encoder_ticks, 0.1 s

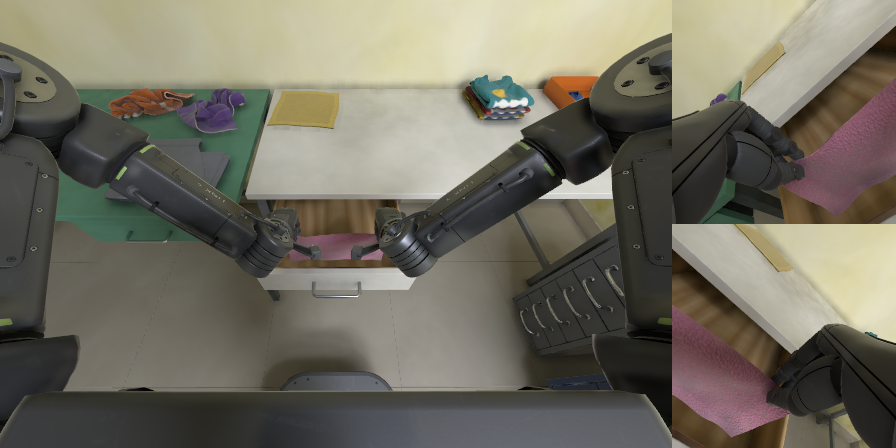R joints 110 23 -143 131 25 -72 134, 450 -102 837, 19 -1 -98, 98 0 19, 2, tips 12 30 105, 16 44 106, 2 44 106, -11 38 102, -23 39 92. L joints 108 24 -141 131 24 -72 133, 450 99 837, 19 0 -98, -98 0 -19, 1, tips 15 -29 106, 23 -41 105, 3 -44 106, -10 -39 103, -23 -40 92. Torso joints 670. Base. Head 0 54. Camera 127 0 1330, 58 0 -81, 0 -100 0
3295,2305,426,3541,2328,1233,3578,2,12,30,105,16,44,106,2,44,106,-11,38,102,-23,39,92,3280,2318,442,3539,2322,1226,3561,1,15,-29,106,23,-41,105,3,-44,106,-10,-39,103,-23,-40,92,670,0,0,2048,2047,2666

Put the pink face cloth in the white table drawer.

3235,2320,437,3520,2307,1229,3559,0,15,51,97,17,33,101,3,37,102,-11,38,102,-23,40,92,3238,2312,437,3519,2311,1235,3564,0,15,-52,97,17,-31,101,4,-38,103,-10,-39,102,-23,-40,92,672,0,0,2048,2047,2666
